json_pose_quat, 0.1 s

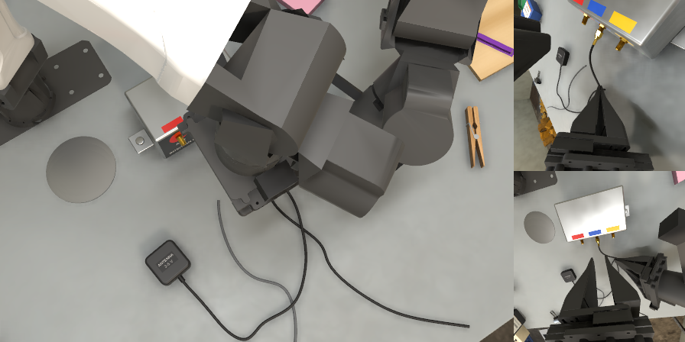R 249 -138 108, -20 -1 -98, 1 100 -1, 20. L 290 -101 25, 2 -71 -70, -32 66 -68, 0. Camera 459 -214 647, -26 14 -96, 54 84 -2
{"right": {"position": [0.249, -0.138, 0.108], "rotation": [0.098, -0.007, -0.995, 0.005], "gripper": 0.020}, "left": {"position": [0.290, -0.101, 0.025], "rotation": [0.054, 0.151, -0.910, 0.383], "gripper": 0.000}}

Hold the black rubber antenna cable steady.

{"left": {"position": [0.292, -0.103, 0.025], "rotation": [0.043, 0.144, -0.904, 0.401]}}
